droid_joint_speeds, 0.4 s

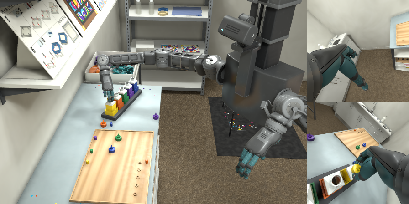R joints 62 76 -60 48 120 -92 -98, 454 -658 131, 1 -1 -100, 38 92 0, 29, tips 15 24 125, 24 68 126, 6 69 126, -10 40 66. L joints 81 78 -46 123 82 -93 41, 452 339 378, 1 0 -100, -100 0 -1, 96, tips 15 12 123, 21 -106 124, 4 -106 125, -13 -107 122. Torso joints 506. Base. Camera 1149 761 1103, -49 -69 -54, -81 58 0

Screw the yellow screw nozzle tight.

[-0.22, 0.26, 0.02, 0.37, 0.20, 0.47, 0.50, 0.87, 0.004, 0.034, -0.013, -0.005, -0.012, -0.007, 0.000, -0.010, -0.007, 0.000, 0.000, -0.008, 0.00, 0.00, 0.00, 0.01, 0.00, 0.00, 0.00, 0.00, 0.000, 0.000, 0.000, 0.000, 0.000, 0.000, 0.000, 0.000, 0.000, 0.000, 0.000, 0.000, 0.000, 0.000, 0.000, 0.000]
